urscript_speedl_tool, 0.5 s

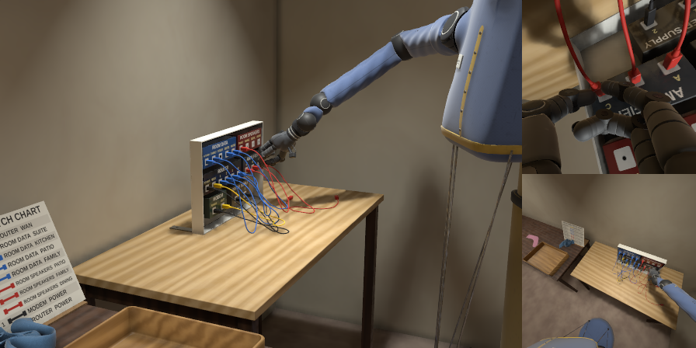R 2 573 2600, -67 67 30, -66 -36 -66, 0, tips 0 -30 165, 15 -3 169, -15 -25 119. Base. Camera 1573, 0 23 97, 100 0 0

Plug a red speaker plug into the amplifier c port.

speedl(in_tool([0.000, 0.000, 0.000, 0.00, 0.00, 0.00]), a=5)
rq_move(254)
set_thumb([0.000, 0.022, 0.004])
set_index([0.000, 0.000, 0.000])
set_middle([0.000, 0.000, 0.000])
set_base([0.000, 0.000, 0.000])
